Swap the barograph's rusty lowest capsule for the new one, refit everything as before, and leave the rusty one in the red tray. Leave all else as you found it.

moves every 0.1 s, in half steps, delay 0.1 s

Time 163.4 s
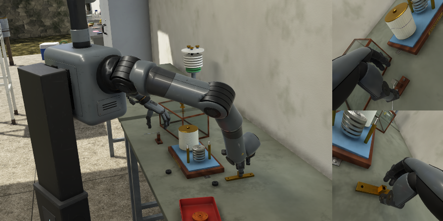C520 R567699613501599513510487599031t517523623i526571624m506571624r487540567e533592529 L478684716500600500401500516065t517494624i527413625m506413624r484413621e375602702

hold
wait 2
Rt500504500i500496500m500496500
hold
Rm500496500
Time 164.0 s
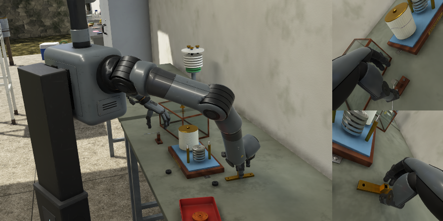C520 R567701613501599513510487599030t517524623i526570624m506570624r487540567e533594530 L478684716500600500401500516065t517494624i527413625m506413624r484413621e375602702

Rt500503500i500496500m500496500
Rm500496500
Rt500503500i500496500m500496500
Ri500496500m500496500
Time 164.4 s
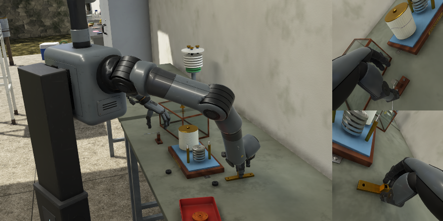C520 R567701613501599513510487599020t517528623i525565624m506564624r487540567e533594530 L478684716500600500401500516065t517494624i527413625m506413624r484413621e375602702

Rt500503500i500496500m500496500
Rt500503500i500496500m500496500
Rt500503500i500496500m500495500
Rt500503500i500501500m500495500
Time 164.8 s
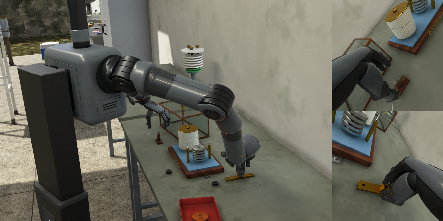C520 R567701613501599513510487599013t517531623i525561625m506560624r487540567e533594530 L478684716500600500401500516065t517494624i527413625m506413624r484413621e375602702

Rt500503500m500495500
Rt500499500m500495500
Rt501503499i500497499m500499499r500500499
Rt501512496i499492498m500496497r500500497
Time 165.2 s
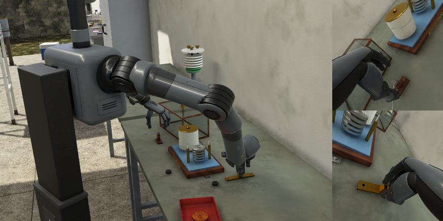C520 R567701613501599513510487599008t517533623i525562625m506554625r487540567e533594530 L478684716500600500401500516065t517494624i527413625m506413624r484413621e375602702

Rt502518494i499489497m500494496
R497490503r500500497
R493472505i499489496r500500497
R479452514t503515495i499487496r500500497
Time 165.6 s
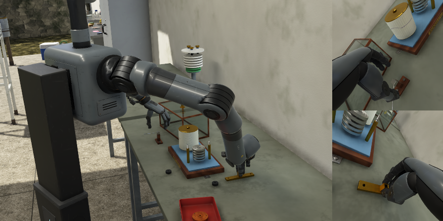C520 R567700614501599513510487599001t516537622i525561625m506549622r487540564e533594530 L478684716500600500401500516065t517494624i527413625m506413624r484413621e375602702

R457436529t502514496m500498500r500500497
R440430542t503516494i499486495m500497499r500500497
R431432546t503519493i499485494m500496498
R429436549500498500500t504521491i499484494m500495497r500501497
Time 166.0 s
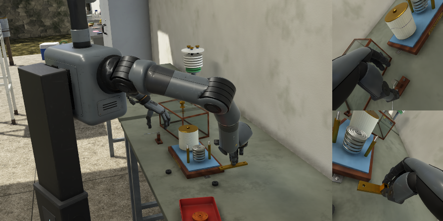C520 R559688619502599513510487599001t516537623i525561625m506549622r487540560e533587526 L479684716500600500401500516065t517494624i527413625m506413624r484413621e375602702

R427438550
R426440552500498500500t504522491i499483494m500494498
R426444552i499482493r500501499
R426450552501498501500
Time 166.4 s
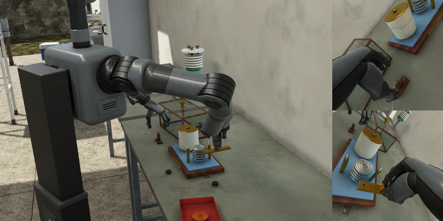C520 R543675630502599512509488599000t516538622i525561625m506548622r487541557e533583525 L478684716500600500401500516065t517494624i527413625m506413624r484413621e375602702

R430462547
R447482538500498500500e510508528
R470504521t504523491i498481493r500501499e505514518
R489514509e500518508
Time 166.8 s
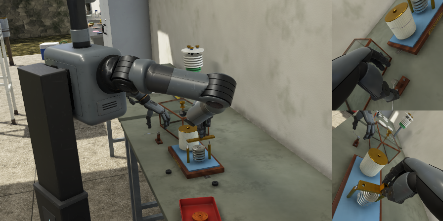C520 R528667641501599513508487599000t516538622i525561625m506547622r487542557e535584529 L478684716500600500401500516065t517494624i527413625m506413624r484413621e375602702

R496510502
hold
hold
hold
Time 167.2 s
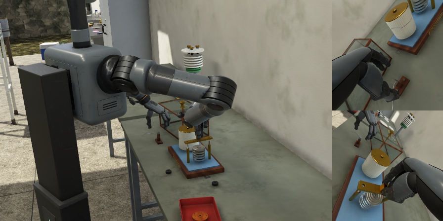C520 R527669642501599512508487599000t516538623i525561626m506547622r486543556e535587531 L479685716500600500401500516065t517494624i527413625m506413624r484413621e375602702

R501502496506500505500
R504506493509502508500
R504510493506502505500
R501508496503500503500
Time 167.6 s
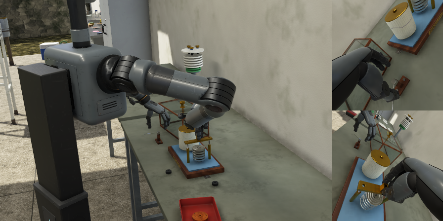C520 R527670641498599516509484598000t516538623i525561626m506547622r486543556e534588529 L478685716500600500401500516065t517494624i527413625m506413624r484413621e375602702

R499506499
R497508500
hold
R500500500t505523491i498480492
